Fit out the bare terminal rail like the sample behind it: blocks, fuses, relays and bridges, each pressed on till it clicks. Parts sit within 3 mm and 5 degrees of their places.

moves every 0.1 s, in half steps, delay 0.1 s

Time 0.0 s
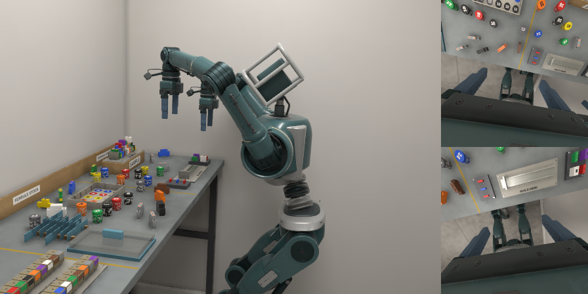C511 R489574713500600500519500598110e525530778 L458553659499600501519499598110e502512599

hold
R500496500 L500496500
R500486500e500486500 L500486500e500486500
R500470500e500468500 L500470500e500468500
R500456500e500456500 L500456500e500456500
R500448500e502454499 L500448500e501454502
R500448500e502454499 L500448500e500456503
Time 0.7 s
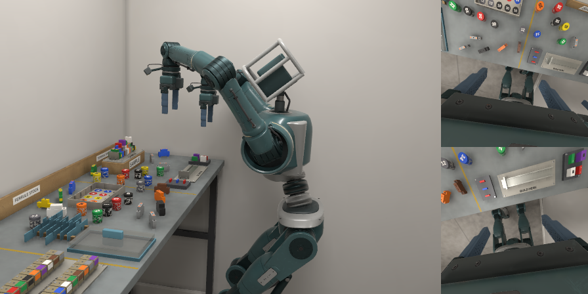C511 R489568713500600500519500598110e525525778 L458547659499600501519500598110e502507599

R500454500e500456500 L500454500e500458500
R500456500e500458500 L500456500e500458500
R500456500e500458500 L500456500e500458500
R500458500e500458500 L500458500e500458500
R500458500e500458500 L500458500e500456500
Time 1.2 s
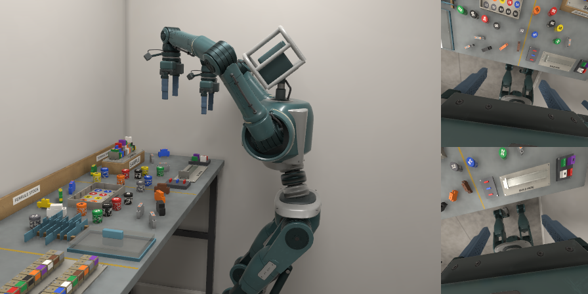C511 R489555713500600500519500598110e525513778 L458534659499600501519499598110e502495599

R500460500e500458500 L500460500e500456500
R500460500e500458500 L500458500e500458500
R500460500e500458500 L500460500e500458500
R500468500e498460501 L500468500e498458497
R500482500e500472503 L500484500e499470496
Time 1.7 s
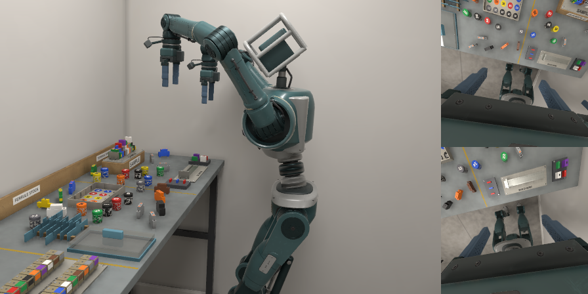C511 R489545713500600500519500598110e525502778 L457523659499600501519499598110e502484599

hold
hold
L500498500
hold
L500498500500500500460
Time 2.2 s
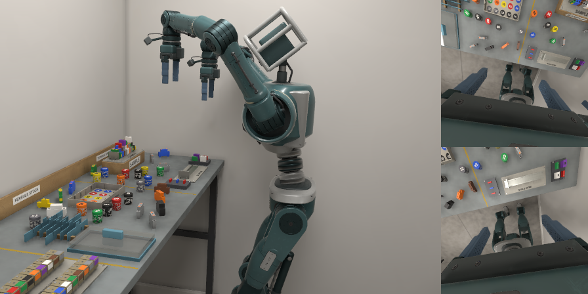C511 R489542713500600500519500598110e525499778 L457521659499600501519500598110e502481599

R505508514 L495512489500496500460e491510487
R508524536500502500500 L484534474500490500460e481524469
R512542562500504500500 L473560455500480500460
R517556586500506500500 L463582438500474500460e477542443
R521564600500506500500 L459594428500470500467e475550437
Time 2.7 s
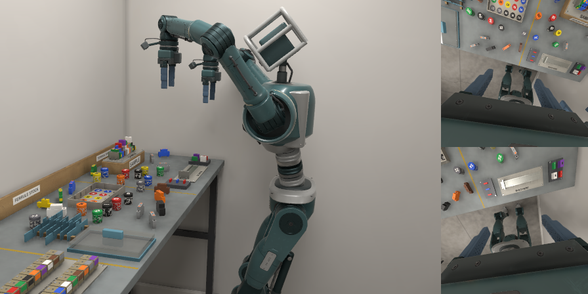C511 R491547720499600500520500598110e529503784 L455528654499600501512500599083e499484593

R522566602500506500500 L458598427500470500500e474560435
R501500504500500500500 L508486514500504500500e503494508
L525444546
hold
hold
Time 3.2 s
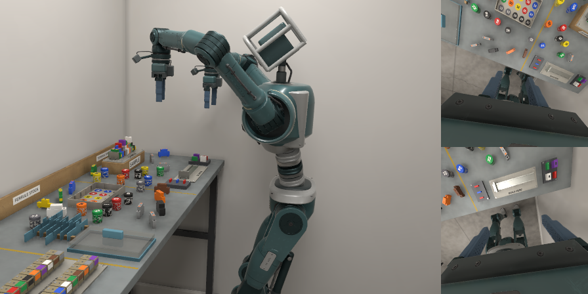C511 R492552728500600501521499598110e533508790 L451536648499600501503499600050e497489588

hold
R495500479
R488500455
R482500439499500498500
R481500442 L498500497
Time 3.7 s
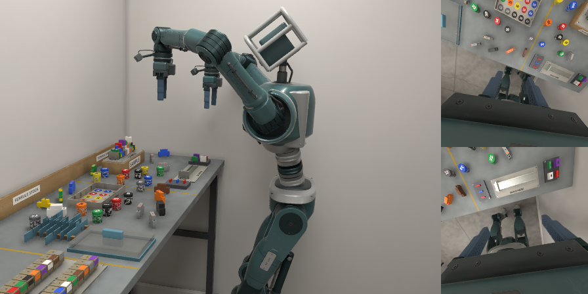C511 R491552722500600500522500598110e528506785 L451536648499600501503499600050e497489588

R490500465
R498500487
hold
hold
hold
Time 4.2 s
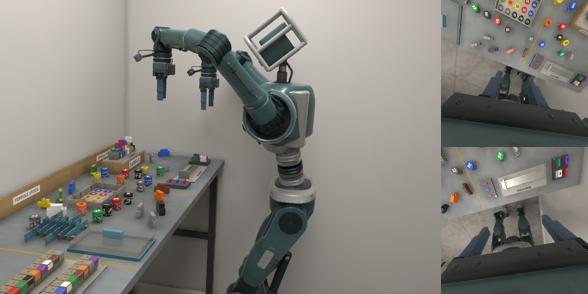C511 R489552716500600500522500598110e524504782 L451536648499600501503499600050e497489588

B502503495
B505509485
B509516474
B512522464
B515527456
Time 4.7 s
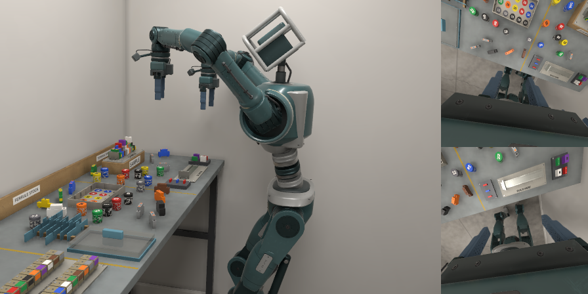C511 R489552716500600500525500597110e526504781 L448536649499600501507499600050e491489588

B518531448
B520534443
B521535440
B521536440
B521535442
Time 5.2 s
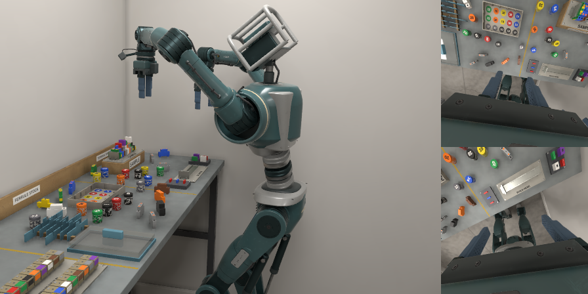C511 R486552716500600500543500590110e535504773 L433536658500600501525499597050e465489590

B519532447
B517528453
B514523460
B510518469
B506512480
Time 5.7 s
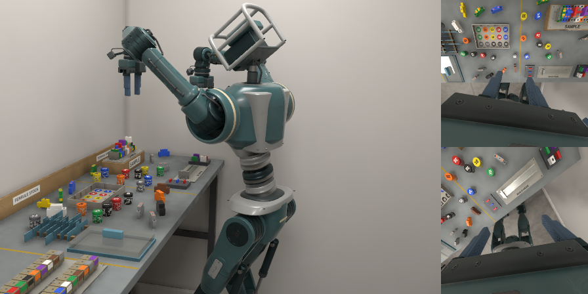C511 R482552717500600500559500581110e541504764 L420536670500600501543499590050e439489597

B503505491
hold
hold
R501500502
hold
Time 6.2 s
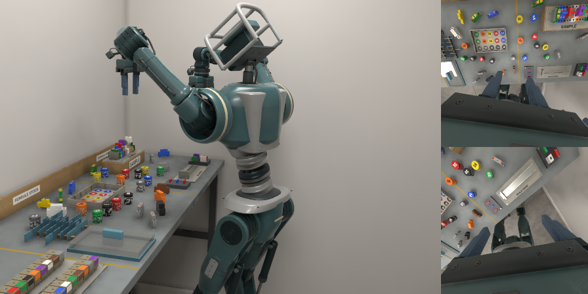C511 R482552718500600500562500579110e543504762 L418536673500600501546499589050e434489599

hold
hold
R518514522500502500500 L486520490500494500500
R535530544 L469544477500486500500e478528479
R556546569500504500500 L451568466500478500500e465544468
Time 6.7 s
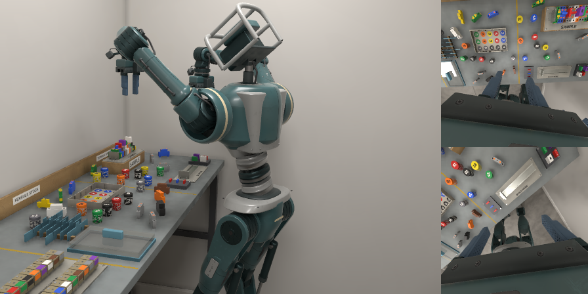C511 R485554721500600500562500578110e547507765 L416538671500600501544499590050e432491597

R567554585500506500500 L440582459500474500500e459558463
R576560594500508500500 L435592456500472500500e461564462
R576562594500506500500 L435594453498470501500e462570463
R576562594500506500500 L435592453498470501500e470564467
R573560593502506499500 L435590453500472500500e475562468
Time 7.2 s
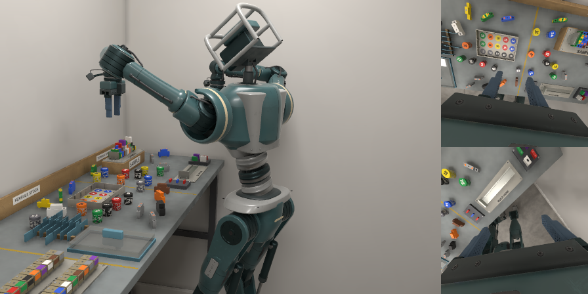C511 R503569743500600499566501575110e575525770 L400560660500600501520500598050e422508587

R574560595502506499500 L433590454500472500500e479560473
R572558591502506499500 L433590454500470500500
R558548572500506500500 L436590454498470501500e484556484
R541534552 L435590453498472501500e487556485
R520516528 L433592454500472500500
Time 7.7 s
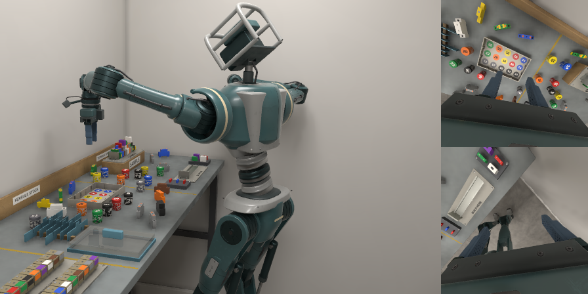C511 R520583764500600499570501571110e595540764 L383584649500600500494500600050e418523582

L432592452500470500500
L435590453498470501500
L436586454498472501500e490548507
L449570465501478502500
L464550474501484502500
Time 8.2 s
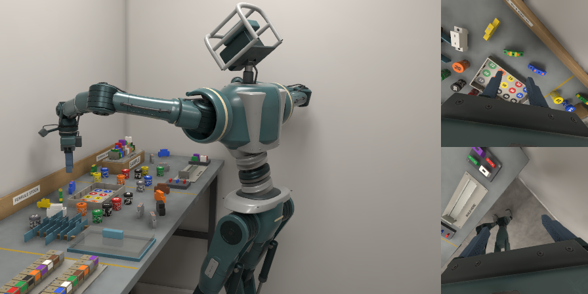C511 R522585767500600500570500571110e596540764 L366607637501600500469500595050e415534583

L482524488
hold
hold
hold
L503524500500498500500
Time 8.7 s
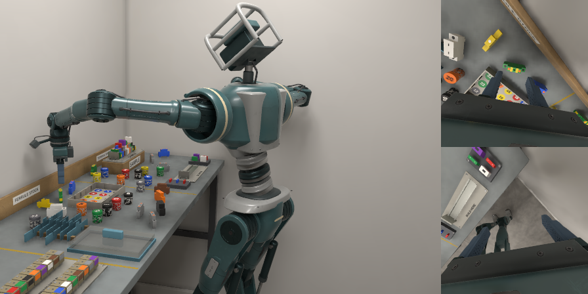C511 R522584767500600500570500571110e596540764 L363612635500600500464500593050e414536584

L504550499
L504558499499498498500
L500546500
L500526500
hold
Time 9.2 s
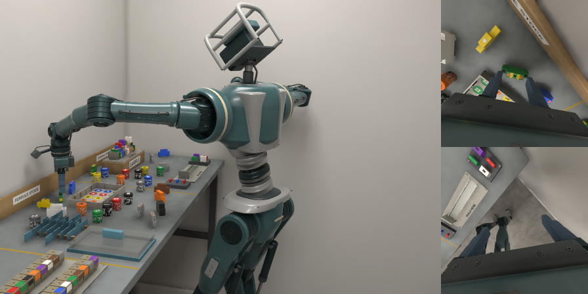C511 R522584767500600500570500571110e596540764 L363623634501600500463500593050e414541586

L500500500
hold
L500500500500500500472
hold
hold
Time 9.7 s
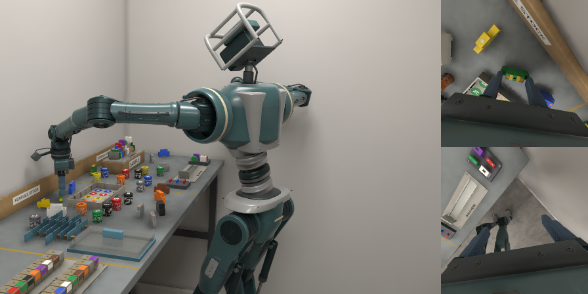C511 R522584767500600500570500571110e596540764 L363623635500600500463500593044e414541586

hold
hold
hold
L500494500
L500470500
L503444505500498500500
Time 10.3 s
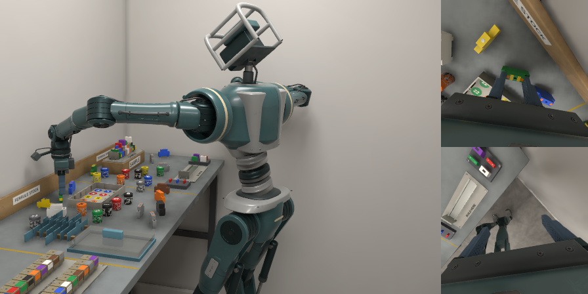C511 R522584767500600500570500571110e596540764 L363622634501600500463500593035e414540586

L523424523500492500500
L552424542498486501500
L576446564498480501500e506460498
L592478575500476500500
L599498582500472500500
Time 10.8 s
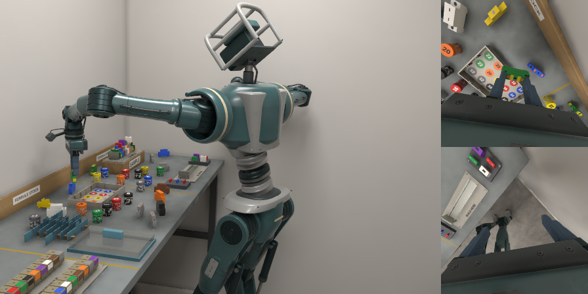C511 R522584767500600500570500571110e596540764 L375606644499600499453500588035e415532583

L599502582500472500500
L600500584500472500500
L600500584502472499500e493484556
L601500585502470499500e496480567
L599500582501472502500e499480574
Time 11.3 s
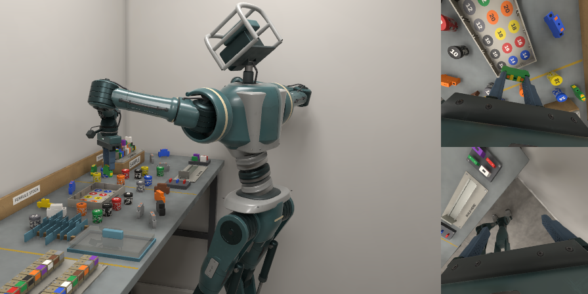C511 R522584767500600500570500571110e596540764 L401607666500600499433500574035e413529594

L602500582501472502500e501484582
L599500582500472500500e505488587
L599500582502470499500e511490592
L600500584502472499500
L600500584500472500500
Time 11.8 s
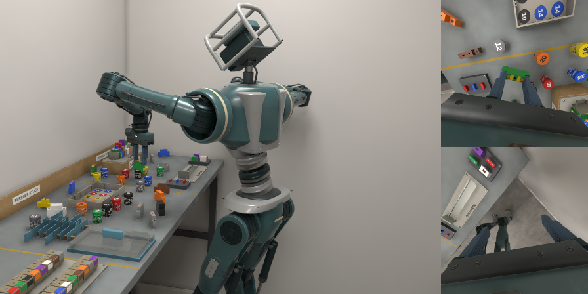C511 R522584767500600500570500571110e596540764 L428607687500600500416500554035e414524616

L599500582500472500500
L599500582501472502500
L599500582503472500500e550496599
L599500582503472500500
L595502580500472500500
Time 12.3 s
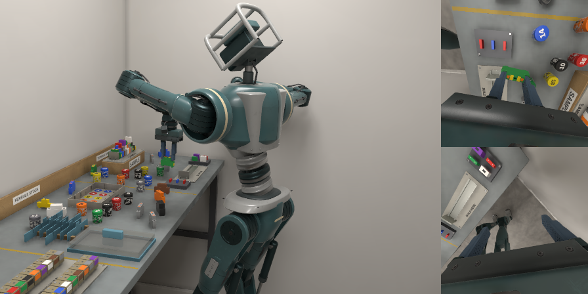C511 R522584767500600500570500571110e596540764 L454607708499600500405500532035e424524642

L573512559500480500500
L545520537502488499500
L519516516
L503506505500498500500
L498500501
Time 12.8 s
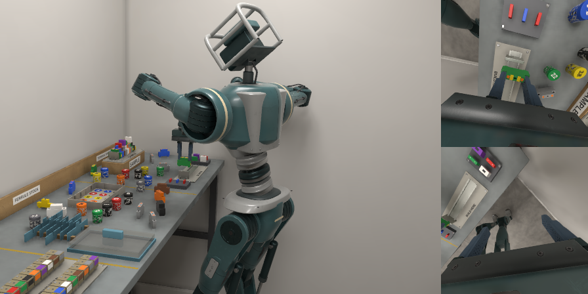C511 R522584767500600500570500571110e596540764 L468610719500600500402500519035e435527658

hold
L500504497
L503522493
L506540488
L506546491
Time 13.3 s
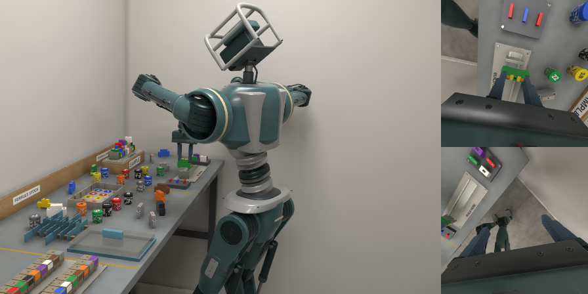C511 R522584767500600500570500571110e596540764 L468613719500600499402500519035e435528658

L503542493
L500532497
L499524498
L500518500
L498520501
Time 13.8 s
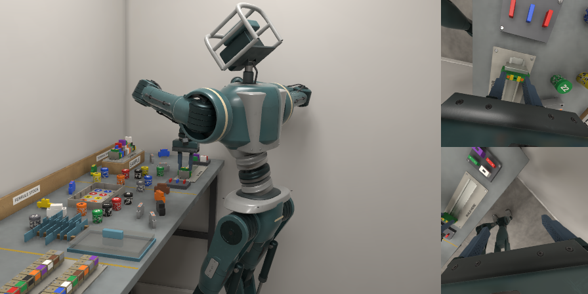C511 R522584767500600500570500571110e596540764 L469621717500600499402500519035e435533659

L500526500
L498532501
hold
hold
hold
hold
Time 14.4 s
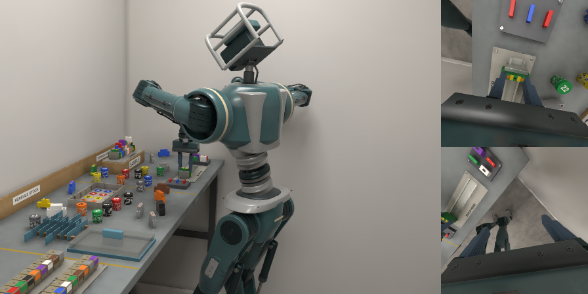C511 R522584766500600500570500571110e596540764 L469621717500600499402500519035e435533660

L500518503
L500508503
L500502503
L500498503
L500496503
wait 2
L500496503500500500515
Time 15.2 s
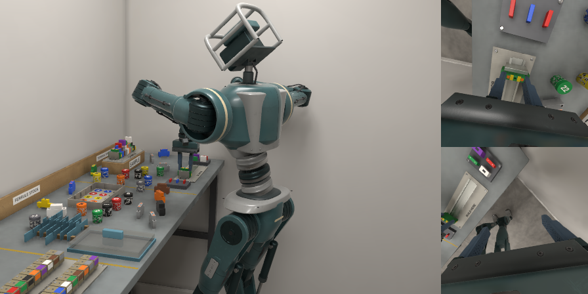C511 R522584767500600500570500571110e596540764 L469621717500600499402500519035e435533659

hold
hold
hold
hold
hold
L496488498500502500500
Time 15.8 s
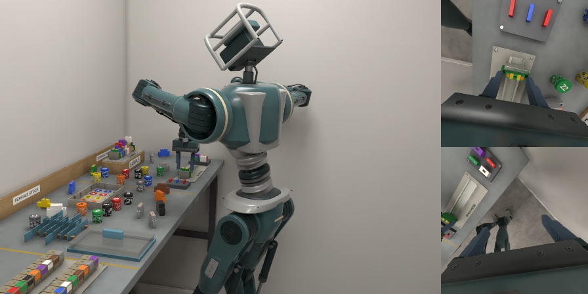C511 R522584767500600500570500571110e596540764 L469621718500600499402500519050e435533659

L490464492502504499500
L461456476502514499500
L423470454500528500500
L395490437500538500500e442484418
L386500431499540498500
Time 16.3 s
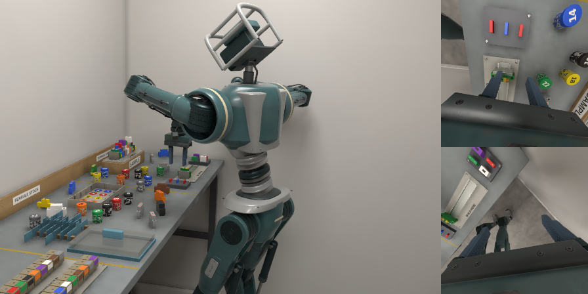C511 R522584767500600500570500571110e596540764 L458614711500600500405500533050e429528652

L387502430499542498500
L387502430500542500500
L387500430500542500500
L387500430498542501500
L387502433498542501500
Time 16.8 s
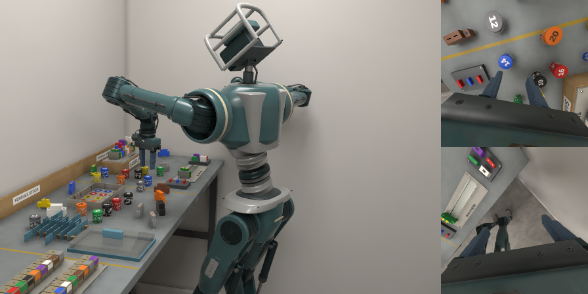C511 R522584767500600500570500571110e596540764 L428614693500600501424500565050e416529627

L387502433500542500500e485508427
L386502431499542498500
L387500433500542500500
L388502432500542500500
L388500432500542500500
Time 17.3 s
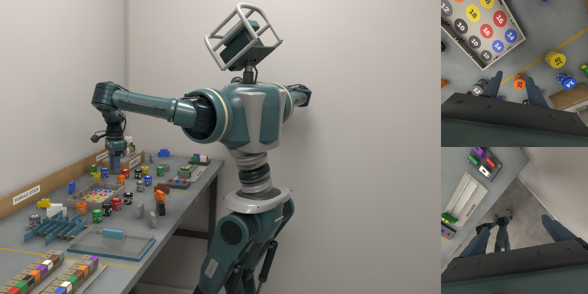C511 R522584767500600500570500571110e596540764 L398614676500600501453499588050e412532608

L386500431498544501500
L384500432500544500500
L400502441500538500500e500512490
L426502454500528500500
L456498475498518501500
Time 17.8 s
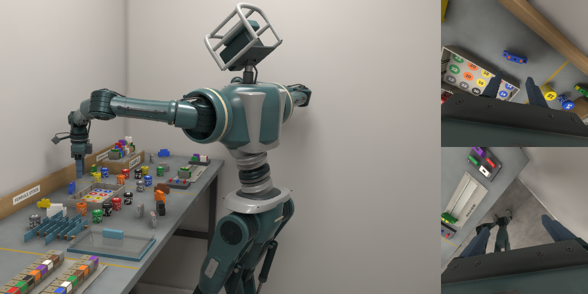C511 R522584767500600500570500571110e596540764 L370614659501600501486499599050e412537599

L480500489
hold
hold
hold
L498516504
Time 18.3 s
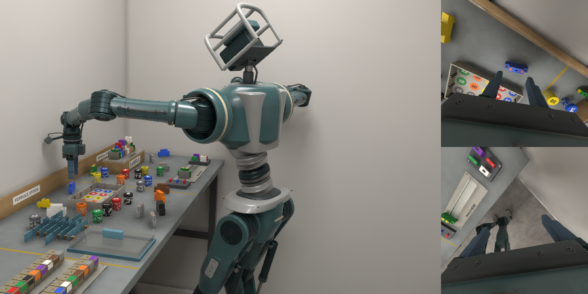C511 R522584767500600500570500571110e596540764 L366614657500600500491500600050e412538600

L496534505
L498544504500498500500
L498540501
L500526500
hold
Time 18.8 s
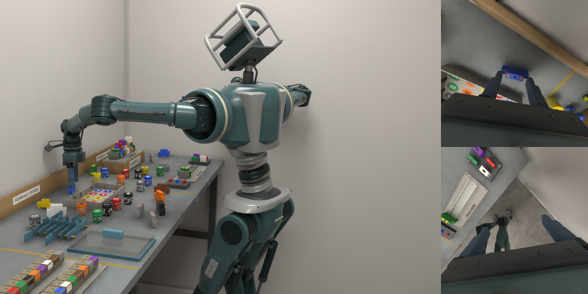C511 R522584767500600500570500571110e596540764 L366623657500600500490500600050e411542603

hold
hold
hold
L500500500500500500472
hold
hold
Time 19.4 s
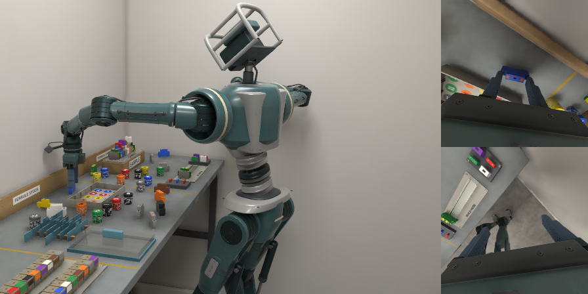C511 R522584767500600500570500571110e596540764 L366623657500600500490500600044e411542603

hold
L500494500
L500470500
L505442504500498500500
L528424519500490500500
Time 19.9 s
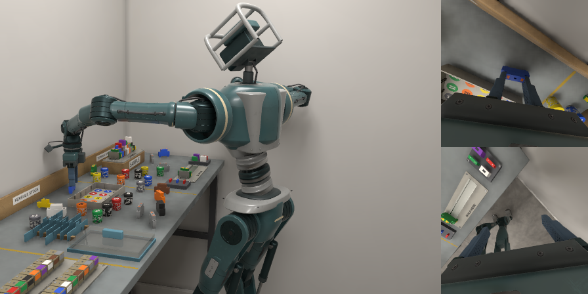C511 R522584767500600500570500571110e596540764 L366621657500600500490500600035e411541602

L557422536500480500500
L584448553498470501500
L601480564500464500500e504464517
L610500569500462500500e504472529
L612500568500460500500
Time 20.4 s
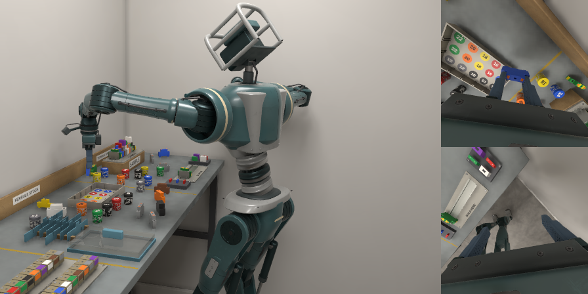C511 R522584767500600500570500571110e596540764 L382606667499600500471500596035e412531601

L610500569500460500500
L611500571500458500500
L611500571502458499500
L610500569502460499500e514482568
L610500569500460500500
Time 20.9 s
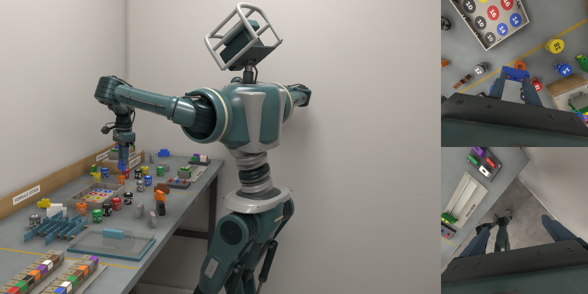C511 R522584767500600500570500571110e596540764 L411607686499600500439500579035e414527614

L610500569501460502500
L610500569501460502500
L610500569500460500500
L610500569502458499500e546492590
L612500568502458499500e554494591
